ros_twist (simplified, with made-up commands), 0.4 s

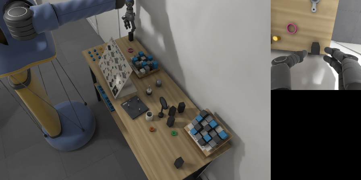R 843 242 133, 0 1 -100, -16 99 1, 52, tips 0 -38 176, 15 36 178, -15 36 178. Base. Camera 246 -1257 1296, 24 56 -79, 92 -40 0

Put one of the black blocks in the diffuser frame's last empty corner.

twist: {linear: {x: 0.009, y: -0.002, z: -0.045}, angular: {x: 0.00, y: 0.00, z: 0.01}}
gripper: {position: 0.052}
thumb: {thumb_x: 0.000, thumb_y: 0.004, thumb_z: 0.000}
index: {index_x: 0.000, index_y: -0.004, index_z: 0.000}
middle: {middle_x: 0.000, middle_y: -0.005, middle_z: 0.000}
cmd_vel: {linear: {x: 0.000, y: 0.000}, angular: {z: 0.000}}
